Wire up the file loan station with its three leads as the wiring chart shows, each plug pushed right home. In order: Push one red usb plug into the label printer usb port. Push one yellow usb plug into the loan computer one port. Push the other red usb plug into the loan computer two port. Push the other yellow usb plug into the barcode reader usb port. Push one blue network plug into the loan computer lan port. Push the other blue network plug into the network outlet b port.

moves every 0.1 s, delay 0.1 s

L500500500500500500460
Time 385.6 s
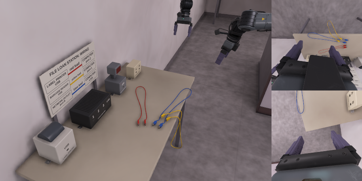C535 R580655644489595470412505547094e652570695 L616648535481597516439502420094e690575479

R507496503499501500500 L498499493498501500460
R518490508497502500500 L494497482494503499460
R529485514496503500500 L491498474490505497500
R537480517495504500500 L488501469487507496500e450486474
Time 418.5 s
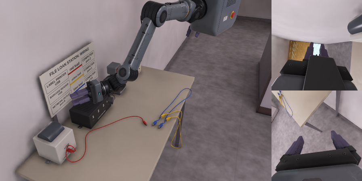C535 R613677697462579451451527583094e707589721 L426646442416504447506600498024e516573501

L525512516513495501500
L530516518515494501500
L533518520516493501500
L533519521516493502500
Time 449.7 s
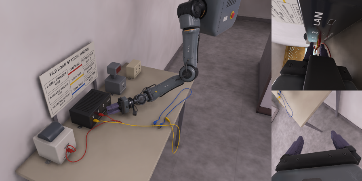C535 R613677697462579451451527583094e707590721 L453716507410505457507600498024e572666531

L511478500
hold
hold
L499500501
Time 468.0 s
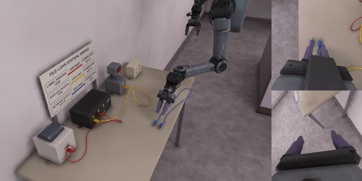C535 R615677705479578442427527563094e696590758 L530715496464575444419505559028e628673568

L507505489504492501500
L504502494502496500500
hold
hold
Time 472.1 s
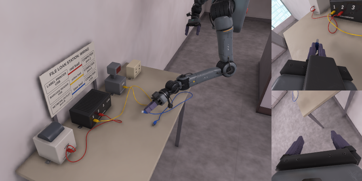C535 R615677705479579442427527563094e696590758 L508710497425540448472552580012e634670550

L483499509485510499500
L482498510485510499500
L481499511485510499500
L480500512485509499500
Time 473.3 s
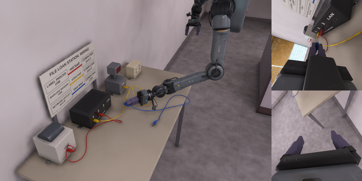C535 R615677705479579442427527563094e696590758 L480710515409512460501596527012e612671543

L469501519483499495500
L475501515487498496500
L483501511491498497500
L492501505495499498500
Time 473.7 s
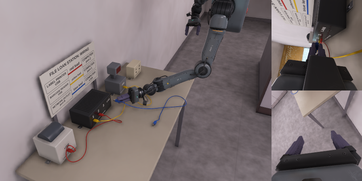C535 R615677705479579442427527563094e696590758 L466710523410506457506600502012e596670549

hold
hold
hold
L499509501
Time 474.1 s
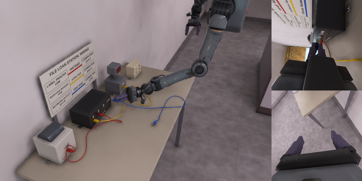C535 R615677705479579442427527563094e696590758 L464710524410506456508600497012e593670551

L498518501
L496520503
L493519503
L492513503
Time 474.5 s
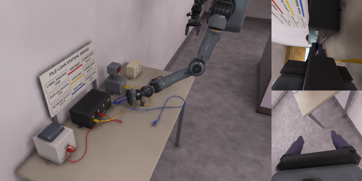C535 R615677705479579442427527563094e696590758 L463716525410506456508600497012e588669554

L492507503
L494504503
L495501503
L496500502
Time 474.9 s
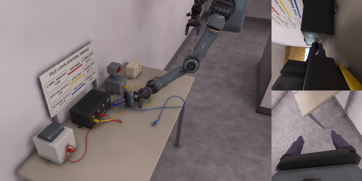C535 R615677705479579442427527563094e696590758 L460720526410506456508600497012e581667559

L496499502
L496500502
L495500503501500500500
L495499503501501501500
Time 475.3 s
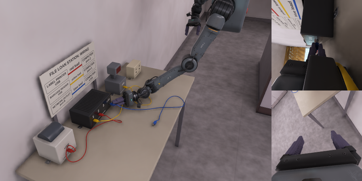C535 R615677705479579442427527563094e696590758 L458720527410506456508600497012e578666560

L495499504501502501500
L494498505501502502500
L493497506502502502500
L493497507
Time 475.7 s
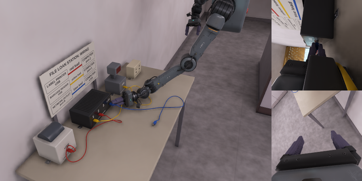C535 R615677705479578442427527563094e696590758 L458720527410505457506600498012e576665560

hold
hold
L491497506
L489497507
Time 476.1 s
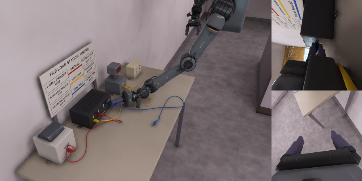C535 R615677705479578442427527563094e696590758 L457720528410505457506600499012e576665561

L489496507500502501500
L487496508500503502500
L485495509
L484495510501503501500
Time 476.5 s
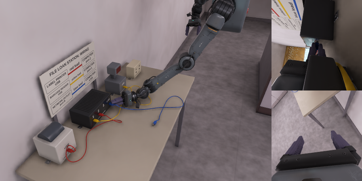C535 R616678705479579442427527563094e696590758 L456720528410504457505600498012e573663562

L484495510
L484494510501503501500
L485495510501504501500
hold
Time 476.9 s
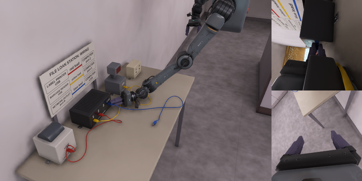C535 R616678704479579442427527563094e696590758 L455720529410504457505600499012e570662563

L487495508
L489495508501503500500
hold
L489495508
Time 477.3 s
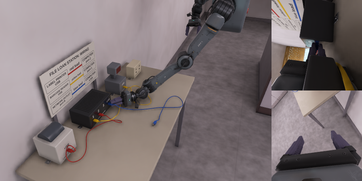C535 R616678705479578442427527563094e696590758 L455720529410504457505600499012e571662563

hold
hold
L495498504500501501500
L500500500500500500516
L501500500
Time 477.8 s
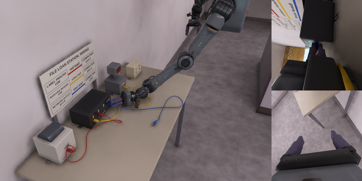C535 R616677705479578442427527563094e696590758 L455720529410504457505600500012e571662563

L501501500
hold
hold
L501500499500500500500
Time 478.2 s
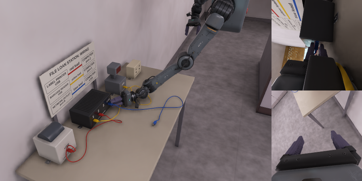C535 R615677705479579442427527563094e696590758 L455721529410504457505600500027e573663562

L501500500
L506499503
L513497508
L520494510
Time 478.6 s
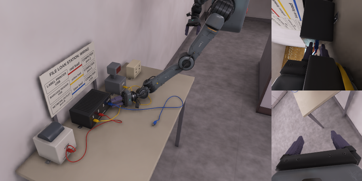C535 R615677705479578442427527563094e696590758 L457720529410504457505600500028e575664561

L524488510
L523476506
L520468502501500501500
L516475495507498501500
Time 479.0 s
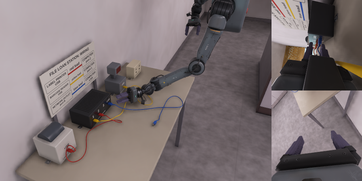C535 R615677705479579442427527563094e696590758 L466714533410505457506600500028e593671556

L514489492515496501500
L514495490518495501500e520503503
L515497489518494501500
L516498489517494501500
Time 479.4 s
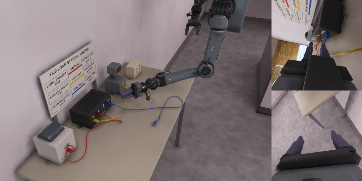C535 R615677705479579442427527563094e696590758 L473707530412513454504598519028e605672553

L516498489517493502500
L517498488517492502500
L517499489517492501500
L517500489517492501500
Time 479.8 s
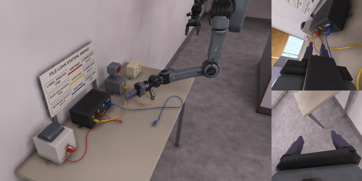C535 R615677705479579442427527563094e696590758 L481706524417524450499589545028e612673555

L517500488516492502500
L517500488516491502500
L518501488516490502500
L518501489516490502500
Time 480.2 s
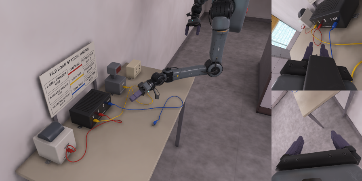C535 R615677705479579442427527563094e696590758 L489706519423536447490575565028e617673558

L518502489515489502500
L518502488515489502500
L518502488515489502500
L518503488514488502500
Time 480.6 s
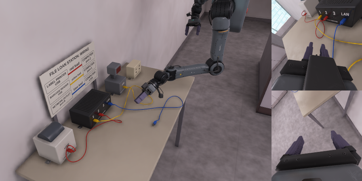C535 R615677705479579442427527563094e696590758 L497707514431547445476557579028e621674563

L518504488513487502500
L518504489513487502500
L518505489513487503500
L518505489513487503500
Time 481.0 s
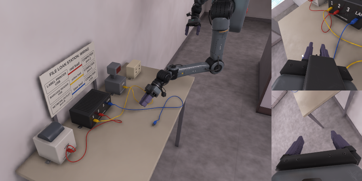C535 R615677705479579442427527563094e696590758 L505709509440557444459538583028e622674568

L518505489512486502500
L518506489512485502500
L517507489512485502500
L517508490511485502500
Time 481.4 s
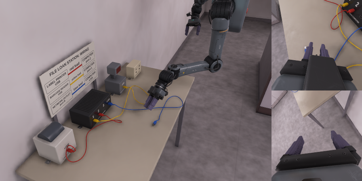C535 R615677705479579442427527563094e696590758 L513711504449566444440520578028e620674572

L517508490510485502500
L517508490510485502500
L516508491509485502500
L513507493507487502500
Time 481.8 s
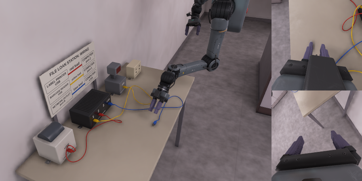C535 R615677705479579442427527563094e696590758 L520715499460573445423506564028e617673576

L509506495505491501500
L504503497503495500500
L501500499
hold
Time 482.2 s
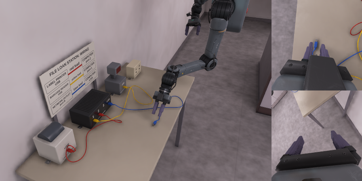C535 R615677705479579442427527563094e696590758 L525717497467577446415500552028e614673577

hold
L498509496
L496518492500501500500
L496522493
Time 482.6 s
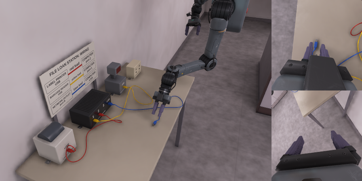C535 R615677705479579442427527563094e696590758 L524719496467577446415500552028e613673576

L498522497
L499517499
L500511500
hold
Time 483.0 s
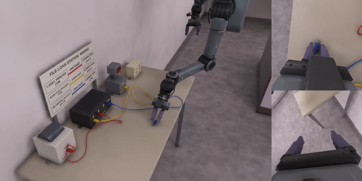C535 R615677705479579442427527563094e696590758 L523728494466577446415500553028e612673576

hold
L500500500
L500500500500500500472
L500500500
hold
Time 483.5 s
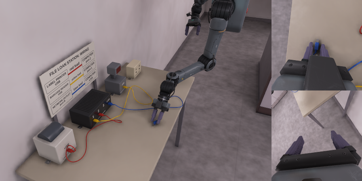C535 R615677705479579442427527563094e696590758 L523729494466577446415500553028e612673576

hold
hold
hold
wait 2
L499488505
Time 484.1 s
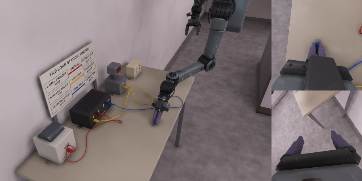C535 R615677705479579442427527563094e696590758 L523729494466577446415500553012e612673576

L499477510498501499500
L500477510493504496500
L501482508488506494500
L501485506487508492500
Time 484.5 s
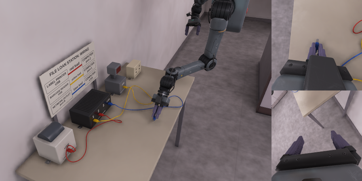C535 R615677705479579442427527563094e696590758 L523721497466575444417504555012e614673576

L500487507486508492500
L500488507486508492500
L501490508487509491500
L501492508487509491500
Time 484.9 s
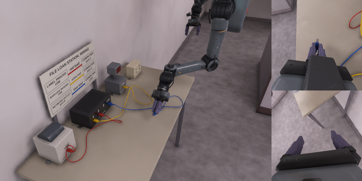C535 R615677705479579442427527563094e696590758 L523715501467566433426526562012e617673575

L501494509487509491500
L501495510487509491500
L500496510487509491500
L500497510487509491500
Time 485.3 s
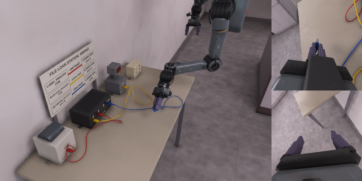C535 R615677705479579442427527563094e696590758 L524712505465556425440548564012e620673574

L499498511488509491500
L499498512488509491500
L498498513488509491500
L497499513488509491500
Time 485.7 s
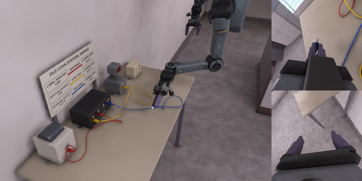C535 R615677705479579442427527563094e696590758 L523711510461546420457568560012e623673573

L496500513488509492500
L497500511490508494500
L498500508493506495500
L499500504
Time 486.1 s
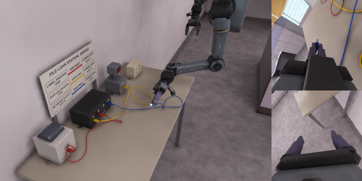C535 R615677705479579442427527563094e696590758 L522711515456537418474582551012e625673572

L499500502
L499500501500500500500
hold
B500500499
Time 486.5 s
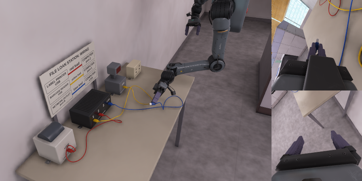C535 R615677705479579442427527563094e696590758 L522711516454535418477584549012e626673572

B501493494
B503481484
B505467472
B506455462
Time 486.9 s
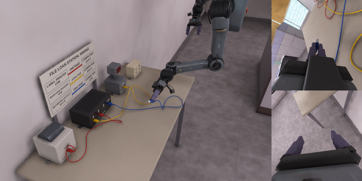C535 R619678710477578442429527565094e700590760 L519710525452535420479584550012e626673576

B506447455
L502501501 B506442452
B507441450
B507443452
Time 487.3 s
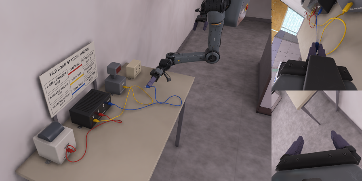C535 R641677737469579446439527575094e726590773 L516711568441535427486584552012e628673601

B506449456
B505457464
B504468473
B502482484
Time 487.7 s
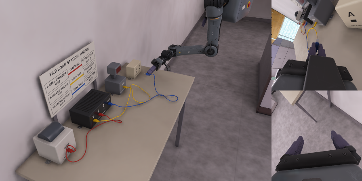C535 R664677759463579451449527582094e755589783 L519711606432536435493584554012e633673626

hold
hold
hold
hold
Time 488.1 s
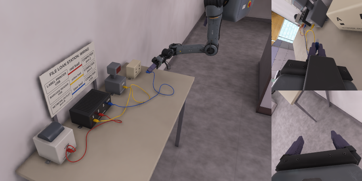C535 R666677760462578451451527583094e761589785 L519711610431535437494584554012e635673631

hold
hold
hold
L500500505496503499500
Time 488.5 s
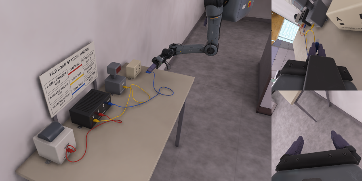C535 R667677760462579451451527583094e760590785 L519711610431535437494584554012e635673631

L500500510492505498500
L500500514489507497500
L498499518487510497500
L498499519486510498500
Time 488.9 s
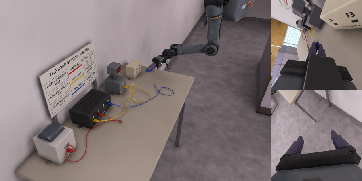C535 R667677760462579451451527583094e760590785 L519711616427530439501591542012e635673630

L498499521485510498500
L497499522485511498500
L496499522486511499500
L495499522486510500500
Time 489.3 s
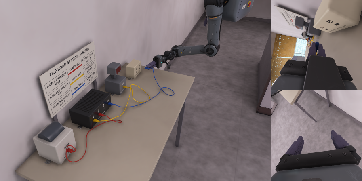C535 R667677760462579451451527583094e760590785 L518710625418519446509598520012e635673628

L495499522486510501500
L496500518489508502500
L497500512492506502500
L498499507
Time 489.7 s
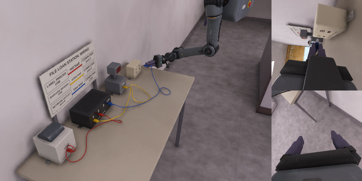C535 R667677760462579451451527583094e760590785 L516710634411507455508600500012e633673627

L499500502499501500500
hold
hold
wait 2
L499508500
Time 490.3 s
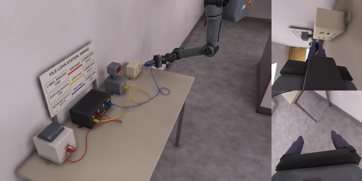C535 R667677760462579451451527583094e760590785 L516710635410506457508600498012e632673627

L498517501
L495520502
L493519503500500499500
L492514504
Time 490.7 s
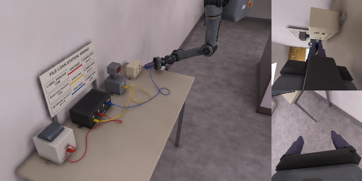C535 R667677760462579451451527583094e760590785 L515716635410506457507600498012e629674630

L493507504
L494503503
L495501502
L496500501
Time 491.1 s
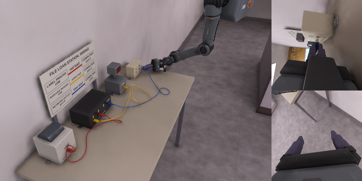C535 R667677760462579451451527583094e760590785 L511720637410507457508600498012e625674633

L496500502
L496500502
L495499502
L496499502501501501500
